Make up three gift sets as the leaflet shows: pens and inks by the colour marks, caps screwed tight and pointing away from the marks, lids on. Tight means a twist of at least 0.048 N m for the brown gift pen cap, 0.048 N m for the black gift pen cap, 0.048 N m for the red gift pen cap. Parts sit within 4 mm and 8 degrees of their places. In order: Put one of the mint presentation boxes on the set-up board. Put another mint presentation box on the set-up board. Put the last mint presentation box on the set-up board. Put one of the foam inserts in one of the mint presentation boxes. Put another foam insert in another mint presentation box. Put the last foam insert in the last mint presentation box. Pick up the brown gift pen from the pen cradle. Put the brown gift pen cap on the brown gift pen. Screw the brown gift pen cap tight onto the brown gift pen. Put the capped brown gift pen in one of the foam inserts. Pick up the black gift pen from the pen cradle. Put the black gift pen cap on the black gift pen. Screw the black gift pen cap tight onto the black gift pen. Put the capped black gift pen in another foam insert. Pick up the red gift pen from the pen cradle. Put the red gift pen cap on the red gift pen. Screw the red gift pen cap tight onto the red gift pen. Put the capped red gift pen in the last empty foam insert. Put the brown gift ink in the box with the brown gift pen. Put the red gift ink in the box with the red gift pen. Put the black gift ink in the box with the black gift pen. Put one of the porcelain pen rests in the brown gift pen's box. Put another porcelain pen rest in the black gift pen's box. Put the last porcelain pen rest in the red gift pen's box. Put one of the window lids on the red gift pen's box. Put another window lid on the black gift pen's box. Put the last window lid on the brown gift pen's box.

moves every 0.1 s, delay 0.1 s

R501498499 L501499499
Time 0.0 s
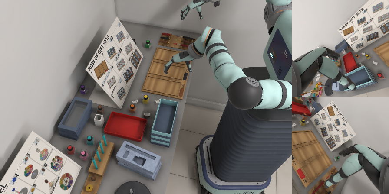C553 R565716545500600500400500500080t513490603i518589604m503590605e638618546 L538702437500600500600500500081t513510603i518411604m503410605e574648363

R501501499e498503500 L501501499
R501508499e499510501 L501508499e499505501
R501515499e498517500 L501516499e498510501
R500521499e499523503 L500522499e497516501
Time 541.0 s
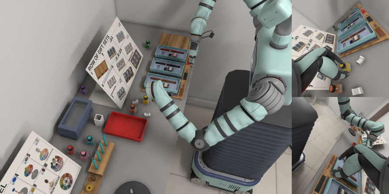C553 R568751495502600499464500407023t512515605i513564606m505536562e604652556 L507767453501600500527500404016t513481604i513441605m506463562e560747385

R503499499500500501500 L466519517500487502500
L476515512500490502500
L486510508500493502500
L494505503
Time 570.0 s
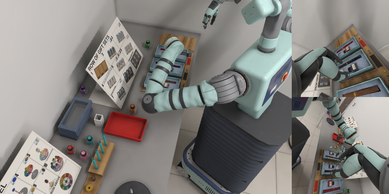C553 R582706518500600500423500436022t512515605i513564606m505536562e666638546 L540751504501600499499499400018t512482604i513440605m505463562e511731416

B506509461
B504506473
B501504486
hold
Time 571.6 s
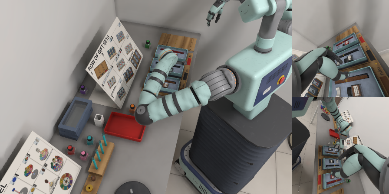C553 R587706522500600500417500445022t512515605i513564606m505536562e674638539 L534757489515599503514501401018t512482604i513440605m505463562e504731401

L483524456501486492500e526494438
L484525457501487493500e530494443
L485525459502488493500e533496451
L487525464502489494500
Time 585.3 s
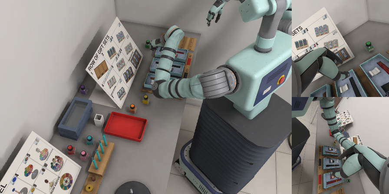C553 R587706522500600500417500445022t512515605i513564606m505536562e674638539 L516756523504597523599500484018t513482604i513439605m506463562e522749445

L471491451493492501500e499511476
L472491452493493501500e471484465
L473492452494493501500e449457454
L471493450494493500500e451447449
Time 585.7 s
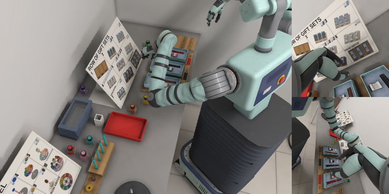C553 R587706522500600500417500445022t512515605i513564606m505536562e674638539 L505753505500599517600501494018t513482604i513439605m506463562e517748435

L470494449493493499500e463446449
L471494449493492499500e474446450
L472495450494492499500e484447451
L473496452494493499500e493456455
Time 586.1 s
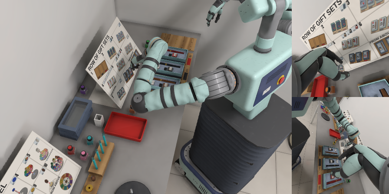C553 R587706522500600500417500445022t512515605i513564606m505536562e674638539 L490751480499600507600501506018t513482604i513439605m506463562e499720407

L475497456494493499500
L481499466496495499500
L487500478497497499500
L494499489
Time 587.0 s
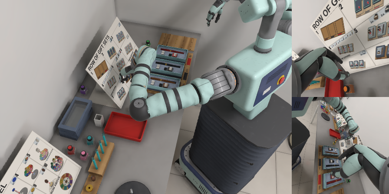C553 R587706522500600500417500445022t512515605i513564606m505536562e674638539 L480751464500600500599500514018t513482604i513439605m506463562e499710393

hold
L502498500
hold
L502499500
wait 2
Lt500501500i500498500m500500501
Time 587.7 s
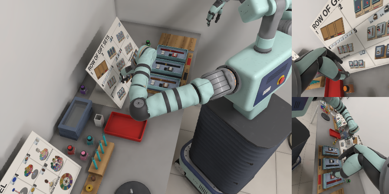C553 R587706522500600500417500445022t512515605i513564606m505536562e674638539 L481751465500600500599500514018t513482604i513439605m506463562e499710393

Lt500511501i500486499m499497509
Lt499528499i501471496m498482528
Lt498540491i504462490m498448533
Lt499536486i505467487m499436521
Lt500523487m500442501
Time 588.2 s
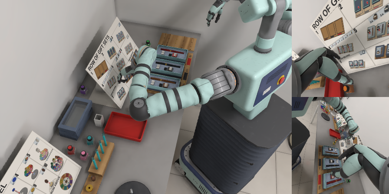C553 R587706522500600500417500445022t512515605i513564606m505536562e674638539 L481751465500600500599500514064t512506604i514413602m504447590e499710393

Lt501512490i502489493
Li501494496m500488495
Lt501503497m500496498
B498500496
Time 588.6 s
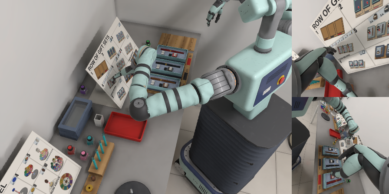C553 R587706522500600500417500445022t512515605i513564606m505536562e674638539 L481751465500600500599500514081t512530590i518392591m503390591e499710393

B491500485
L502497499 B481501468
B472501453
B466502443
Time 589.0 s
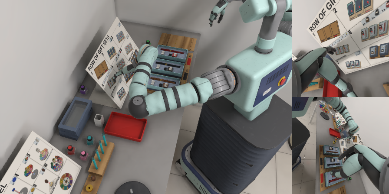C553 R595706521500600499413500451022t512515605i513564606m505536562e688638528 L485751471501600500600499507081t513531589i518390590m503389591e500710398

B463502438
B464502439
B469502446
B476501458
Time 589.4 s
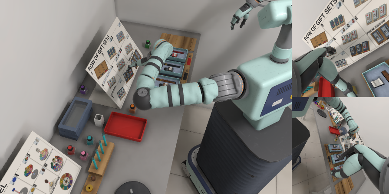C553 R621705510499600500405499467022t512515605i513564606m505536562e711638504 L503750482500600500599500489081t513531589i518390590m503389591e503710410

B485500474
hold
hold
hold
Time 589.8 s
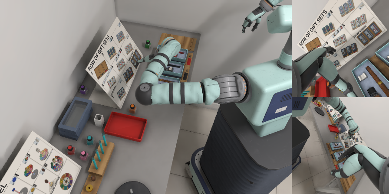C553 R628706507500600500404500474022t512515605i513564606m505536562e716638497 L509751486500600500598500483081t513531589i518390590m503389591e504711412

hold
hold
hold
hold
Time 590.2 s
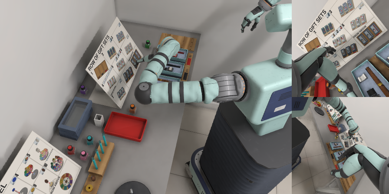C553 R628706507500600500404500474022t512515605i513564606m505536562e716638497 L509751486500600500598500483081t513531589i518390590m503389591e504710412

hold
hold
L500500492t500496504i500505504m500505504
L499501481t500493506i500508506m500508506
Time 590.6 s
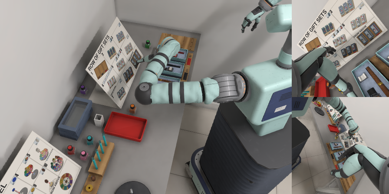C553 R628706507500600500404500473022t512515605i513564606m505536562e716638497 L509751486500600500598500483081t513531589i518390590m503389591e504710412

L494502467500501500500t500490508i500509507m500509507
L489504458t500497503i500501501m500501500
L488504464500501500500t500503497i500501501m500502501
L487502474500501500500t500501499i500503503m500504503e507471475
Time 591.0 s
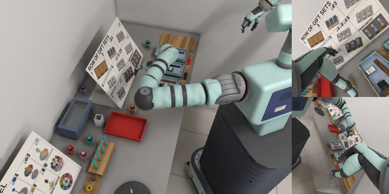C553 R628706507500600500404500473022t512515605i513564606m505536562e716638497 L505753471500600500598500482081t513524596i518397596m504396596e505698394

L486502478t500499500i500505503e509457484
L486502478500501501500e518418505
L481503475500502500500t500497502e528407521
L473503470499502499500t500497502e528434518
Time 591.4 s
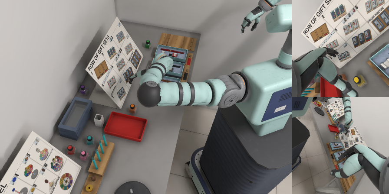C553 R627706507500600500404500473022t512515605i513564606m505536562e716638497 L498756461499600500598501479081t513524595i518402599m504401600e513668395

L461501466500501500500t500497502i500499500e520463506
L455503467501501500500i500502501m500502500
L452504470500502500500i499500500m500500499
L451504474m500499500
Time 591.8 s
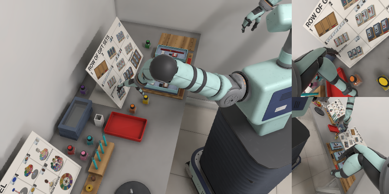C553 R628706507500600500404500474022t512515605i513564606m505536562e716638497 L483757449500600500597500477081t513520598i518402599m504401600e519657396

L450503478500501500500i500499499m500499500
L450503481
L450503483501501501500
L448503484501501501500
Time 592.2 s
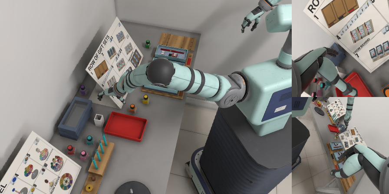C553 R627706507500600500404500474022t512515605i513564606m505536562e716638497 L460759439501600499597499475081t513520598i518402598m504401600e516661395

L446502485500501501500
L445502487500501501500
L447501489
L451502490501500501500
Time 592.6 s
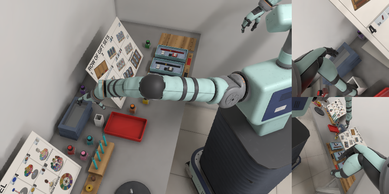C553 R628706507500600500404500474022t512515605i513564606m505536562e716638497 L433761432500600499596500472081t513520598i518402598m504401600e508685389

L462503492501501501500
L476503496
L488501499500500500500
hold
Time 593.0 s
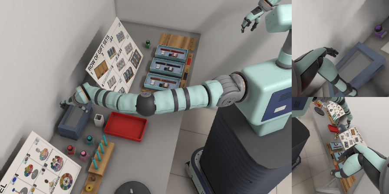C553 R627706507500600500404500474022t512515605i513564606m505536562e716638497 L417762429500600500596500471081t513520598i518402598m504401600e505703394

hold
hold
hold
hold
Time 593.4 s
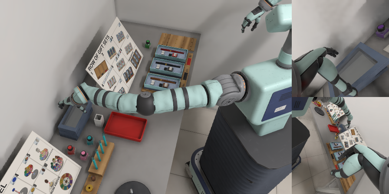C553 R628706507500600500404500474022t512515605i513564606m505536562e716638497 L417762429500600500596500472081t513520598i518402598m504401600e505703394

hold
L503498501
hold
hold
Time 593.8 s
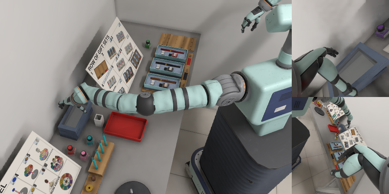C553 R628706507500600500404500474022t512515605i513564606m505536562e716638497 L417763430500600500596500471081t513520598i518402598m504401600e505703394

L501499499
L502503498
L502507497
L502512497500500501500
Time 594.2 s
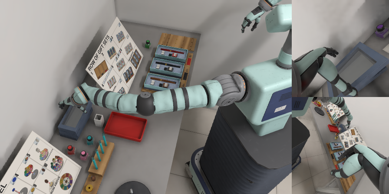C553 R628706507500600500404500474022t512515605i513564606m505536562e716638497 L417764430500600500596500472081t513520598i518402598m504401600e505704394

L502515497
L502513498
L502507500
L502502500
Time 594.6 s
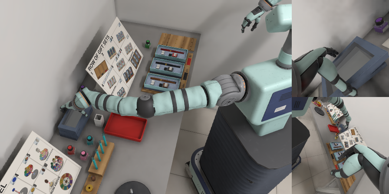C553 R628706507500600500404500474022t512515605i513564606m505536562e716638497 L417770429500600500596500471081t513520598i518402598m504401600e505707395

hold
hold
Lt500495503i500503503m500506504
Lt500490506i500509506m500511506
Lt500489505i500511506m500512504
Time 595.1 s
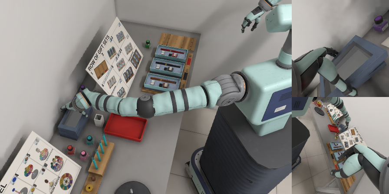C553 R628706507500600500404500474022t512515605i513564606m505536562e716638497 L417771429500600500596500472081t513520598i518402599m504402601e505708395

Li500511504m500511502
Lt500497501i500503501m500499500
Lt500492502i500504501m500499500
Lt500486504i500506502m500501500
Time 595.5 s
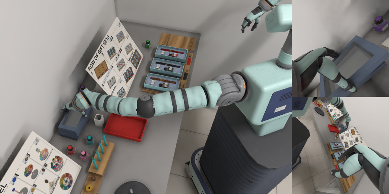C553 R628706507500600500404500474022t512515605i513564606m505536562e716638497 L417771429500600500596500472081t513514601i518409603m504411604e505708395

Lt500485504i500508503m500504501
Li500509503m500505501
hold
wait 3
Le500508500
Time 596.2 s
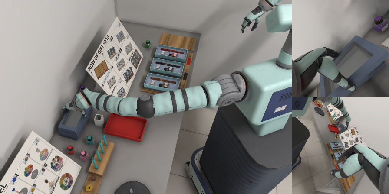C553 R628706507500600500404500474022t512515605i513564606m505536562e716638497 L417771429500600500596500472081t513512602i518408603m504410605e505708395

Le501515499
Le503518499
Le503519500
Le503519502
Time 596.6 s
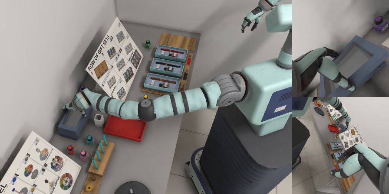C553 R628706507500600500404500474022t512515605i513564606m505536562e716638497 L417771429500600500596500472081t513512602i518408603m504410605e507715394

L501498500e503520506
Le504520508
Le504520510
Le505518511
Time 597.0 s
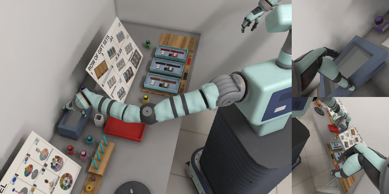C553 R628706507500600500404500474022t512515605i513564606m505536562e716638497 L417771429500600500596500472081t513512602i518408603m504410605e508721395

Le504517514
Le504517517
L502495499e503512513
L503491499e501504504
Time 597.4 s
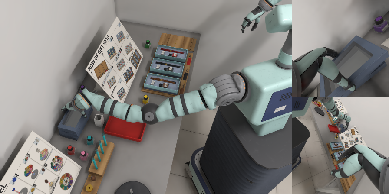C553 R628706507500600500404500474022t512515605i513564606m505536562e716639497 L417771429500600500596500472081t513512602i518408603m504410605e510730402

L507482498500502500500e502502494
L513471496500504500500t502487504i499508503e504502485
L521461494500507500500e505503479
L528454493500509500500
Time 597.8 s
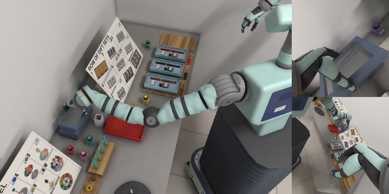C553 R627706507500600500404500473022t512515605i513564606m505536562e716638497 L421762428500600500595500468081t513513602i518407603m504410605e511731398

L534454492500510500500
L538457491500511499500t499486503i499510503
L542461490500511498500
L546465490500511499500
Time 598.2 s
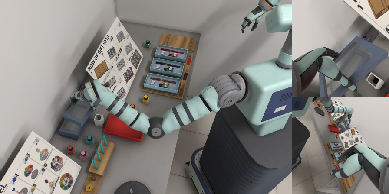C553 R628706507500600500404500473022t512515605i513564606m505536562e716638497 L436744424499600500589501454081t514513603i518408603m503410605e515733386

L550470490500511499500
L553474491500511498500
L554477492500511498500
L555481494500512498500e516496472
